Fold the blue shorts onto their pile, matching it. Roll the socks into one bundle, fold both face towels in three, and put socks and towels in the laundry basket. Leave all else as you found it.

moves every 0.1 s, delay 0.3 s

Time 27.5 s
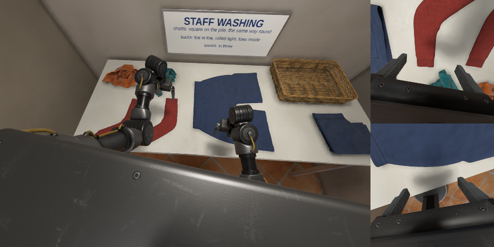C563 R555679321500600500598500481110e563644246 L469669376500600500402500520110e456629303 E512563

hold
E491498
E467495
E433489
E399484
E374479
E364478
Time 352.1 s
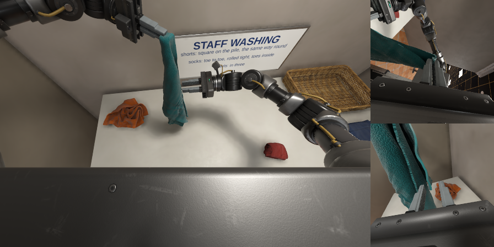C563 R497626356401511496496500600030e604606307 L488564347589522460520402491004e384543316 E500563

R491500498
R493500499
hold
R498499500
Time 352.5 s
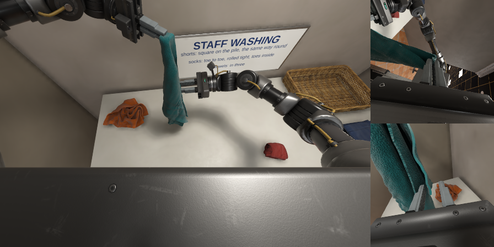C563 R492626356401511496496500600030e602607308 L488564347589522460520402491004e384543316 E500563

hold
hold
hold
hold
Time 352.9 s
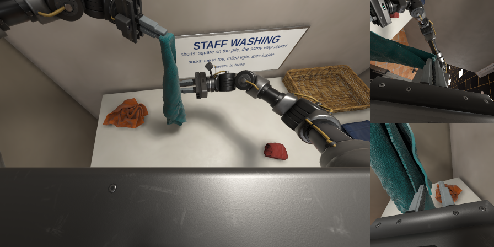C563 R491626356401512496496500600030e601607308 L488564347589522460520402491004e384543316 E500563

hold
hold
hold
hold
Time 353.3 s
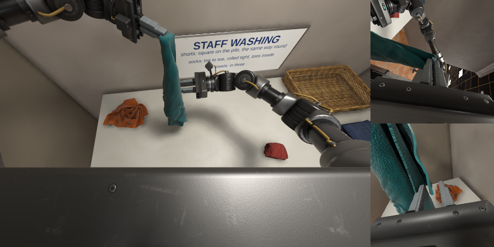C563 R491626356401511496496500600030e601607308 L488564347589522460520402491004e384543316 E500563

hold
hold
hold
hold
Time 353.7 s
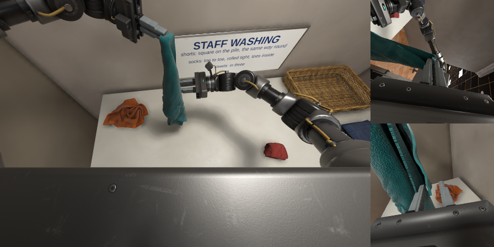C563 R491626356401511496496500600030e601607308 L488564347589522460520402491004e384543316 E500563

hold
hold
hold
hold
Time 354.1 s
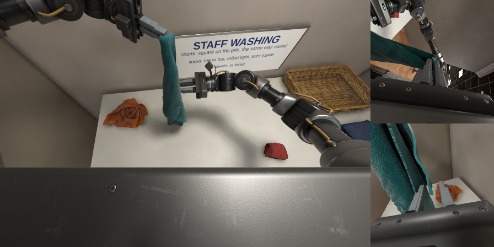C563 R491626356401511496496500600030e601607308 L488564347589522460520402491004e384543316 E500563

hold
hold
hold
hold
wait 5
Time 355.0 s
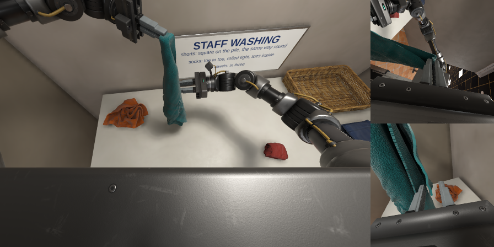C563 R491626356401511496496500600030e601607308 L488564347589522460520402491004e384543316 E500563

hold
hold
hold
R500500500500500500495
hold
R499500500
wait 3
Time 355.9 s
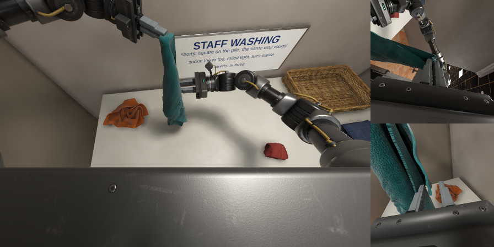C563 R491626356401511496496500600025e601607308 L488564347589522460520402491004e384543316 E500563

R500500499500500500495
hold
R499500500500500500495
hold
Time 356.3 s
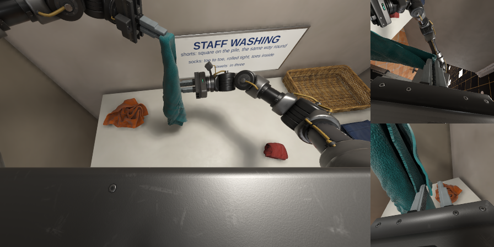C563 R491626356401512496496500600020e600607308 L488564347589522460520402491004e384543316 E500563

R498500500500500500494
R498500500
R498500500500500500497
hold
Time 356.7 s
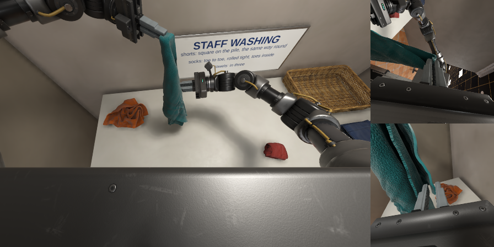C563 R491626356401511496496500600009e600607309 L488564347589522460520402491004e384543316 E500563

R499500500500500500504
R500500500500500500495
hold
R500500500
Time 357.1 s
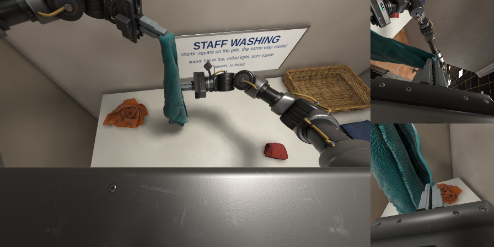C563 R490626356401512496496500600003e600607309 L488564347589522460520402491004e384543316 E500563

hold
hold
hold
hold
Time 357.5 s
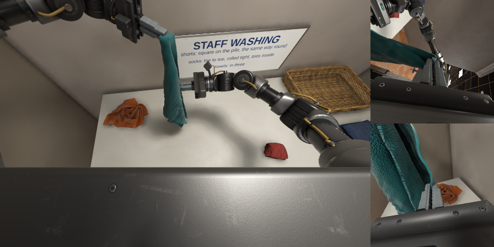C563 R490626356401511496496500600003e599607309 L488564347589522460520402491004e384543316 E500563

hold
hold
hold
hold
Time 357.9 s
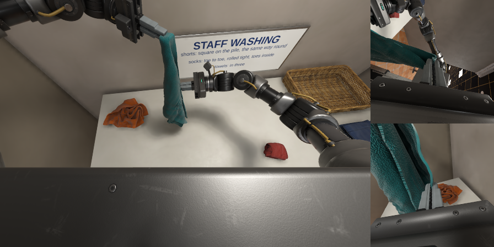C563 R490626356401512496496500600003e599607309 L488564347589522460520402491004e384543316 E500563

hold
hold
hold
hold
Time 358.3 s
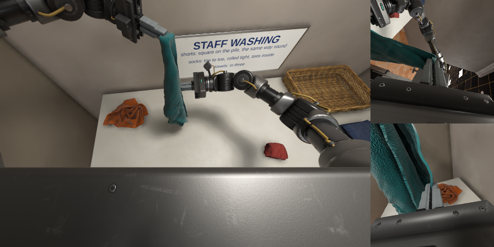C563 R490626356401511496496500600003e599607309 L488564347589522460520402491004e384543316 E500563

hold
R503499501502500499500e505494502 L500500500507501496500
R506498503503501497500 L500499501513503493500
R509497504504502496500 L499500501516504492500
R510497504504502497500 L500499501516504493500
R511497504504502497500 L500500501516503493500
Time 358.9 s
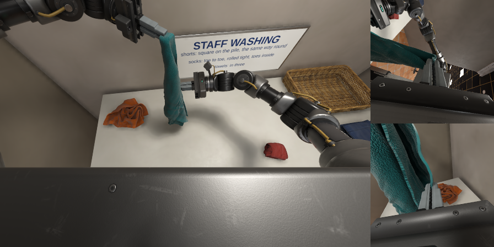C563 R491626357401513497497498600003e601605309 L488564347589522460516403483004e384543315 E500563

R511496504504502496500 L500500502516503492500
R511496504505503495500 L499500502516503492500
R512496505505503495500 L499500502516504492500
R513495505506503496500 L499500502516504493500
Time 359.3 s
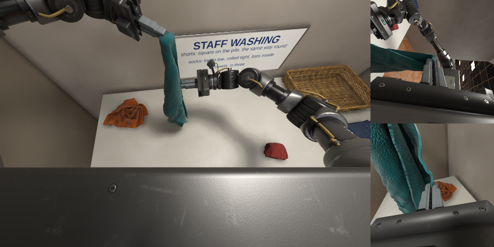C563 R495625358402518501499494600003e605603309 L488564348589522461506408462004e384541315 E500563

R513494505506503496500 L499500502516503493500
R514494505506504495500 L499500502516503492500
R514494505506504495500 L499500502516503492500
R514494505506503494500 L499501502516503492500
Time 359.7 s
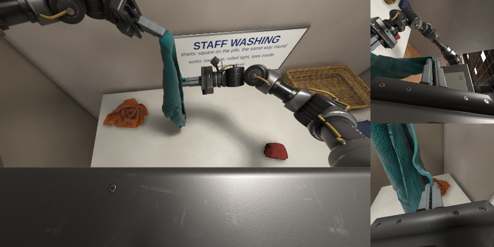C563 R500623360403523506503486599003e610600308 L487564349590521461495418444004e384541315 E500563

R514493506506503494500 L499500503516503493500
R514493506507504494500 L499501503516503493500
R514493505507504494500 L499501503516503493500
R515492505507504494500 L500501502516503493500
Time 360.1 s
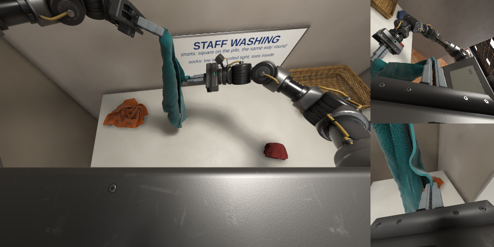C563 R505621363405530513506478597003e614597308 L487564350590520462485433428004e384540315 E500563

R515491505507504494500 L499501502516503492500
R515491505507504494500 L499501503516503492500e503496501
R514490504508504493500 L499501503516503492500
R515490505508504493500 L499501503516503493500
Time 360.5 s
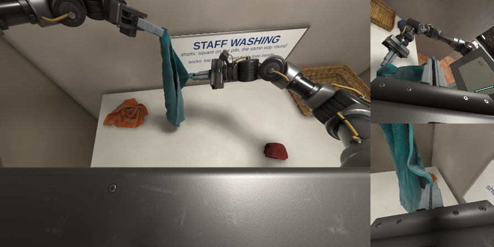C563 R511618365409536521509469595003e619593306 L486565351591520463476451416004e385539316 E500563

R515490504508504493500 L499502503516503493500
R514490504508505493500 L498502503516503493500
R514489503508505493500 L498502503516503493500
R514489503508505493500 L499503503516503493500
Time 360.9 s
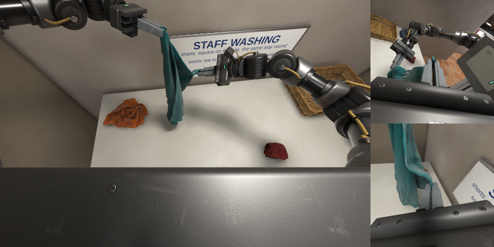C563 R516614367414541529511458590003e623589305 L486565352591519463469472409004e386538316 E500563

R514489503508504493500 L499503503516503493500
R513489503508504493500 L499503503516503493500
R513488502508504493500 L499503504516503493500
R513488502508505493500 L499503504516502493500
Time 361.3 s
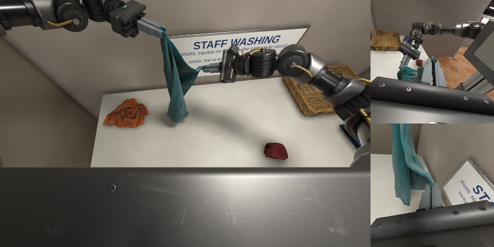C563 R522610368420545539512448585003e627585304 L486566354591519464464495407004e387538317 E500563

R513488501508505493500 L499503503516502493500
R512488501508505493500 L498503503517502493500
R512487501508504492500 L498504503517503493500
R511487500508504492500 L499503503516503493500
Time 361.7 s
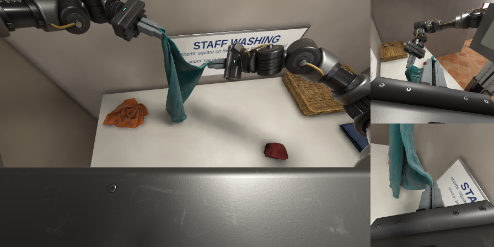C563 R527605369427548549512438578003e630582303 L485568355592518465462519410004e387538317 E500563

R511488500508505493500 L499504503516503493500
R510488499508505493500 L499504503516502493500
R510488499508504493500 L499504503517502493500
R509487499508504493500 L499504503517502493500
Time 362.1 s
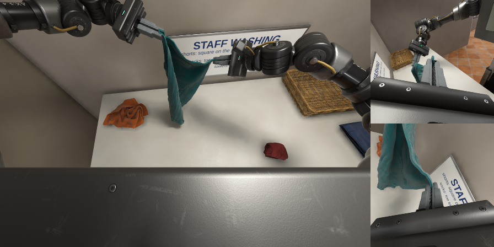C563 R531601369435549558510430570003e632578303 L485569357592518465461541418004e388539318 E500563

R509488499508504493500 L499505503516503493500
R508488498508504493500e501487502 L499505503516503493500
R508489498507504494500e503488501 L498505503516503494500
R507488498507504494500e500489503 L498504503517502494500
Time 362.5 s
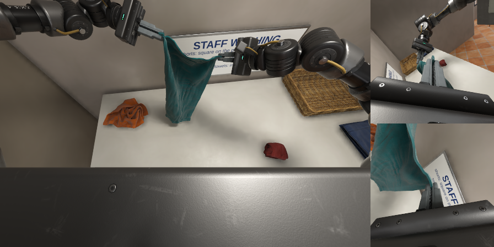C563 R535596369443548567506422562003e633575303 L484571358593517466464562430004e389540319 E500563

R507488497507504494500 L499504503517502493500
R506488497507504494500 L499504502517502493500
R505489497506504494500 L499504502516502494500
R504489498506504494500 L499504503516502494500
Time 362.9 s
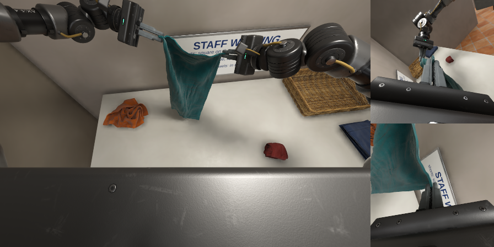C563 R538591368451546574503416554003e634571304 L484573359593516467467578447004e390541319 E500563

R504489497506503494500 L499504503516503494500
R504489497506503495500 L499505503517503493500
R503489497506503495500 L499504502516502494500
R503490497506504495500 L500504502513501495500
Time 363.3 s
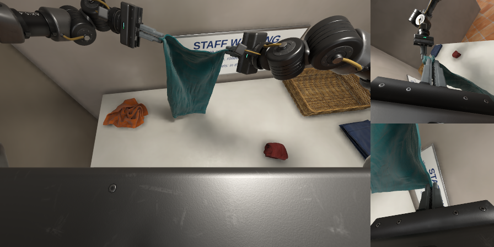C563 R540587367458543580499412547003e632567306 L483575360593516468473590466004e392542320 E500563

R502490497505503495500 L499503502509501497500
R502491497505503495500 L499504502
R501491498505503496500 L499504501501500499500
R501492498504503496500 L500504501
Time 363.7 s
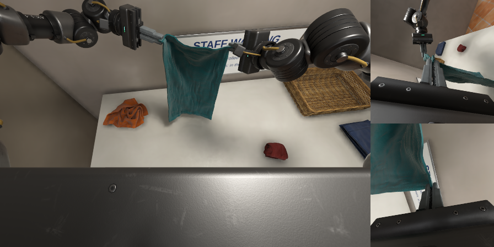C563 R541583366464539585495409540003e629561310 L483576361594516468478596483004e393543321 E500563

R501493498504502496500e489475511 L499503502
R501493498504502496500e487470510 L499502502
R501494498503502497500e487470508 L499502501
R501495498502501498500
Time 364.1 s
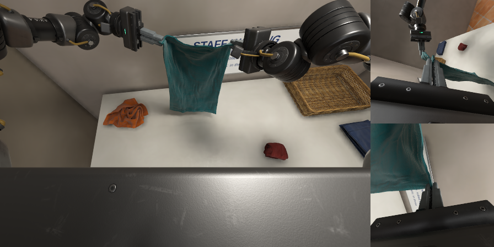C563 R541580365469536588491407535003e625553314 L483578362594515468479597484004e393545321 E500563

hold
hold
hold
R500500500
